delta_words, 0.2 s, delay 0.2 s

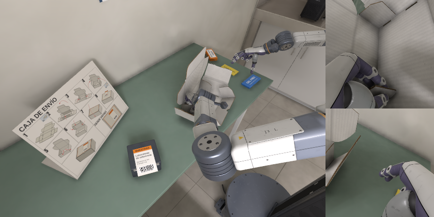R 445 638 881, -29 94 -16, -78 -14 61, 96, tips 15 -12 123, 24 106 124, 6 106 125, -10 40 66, -21 39 59. L 147 733 646, -22 97 6, -11 3 -99, 0, tips 14 -37 123, 22 -50 124, 5 -48 122, -10 -44 55, -22 -42 50. Base. Camera 764, 0 75 66, 100 0 0

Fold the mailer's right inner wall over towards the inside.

R left 4 down 82 near 8 tipaway 0t500500500i500500500r500500500l501500500 L left 5 down 29 near 7 tipnear 2 tipright 1t505467483i498514493m499514492r500500501l500500500 B500500500
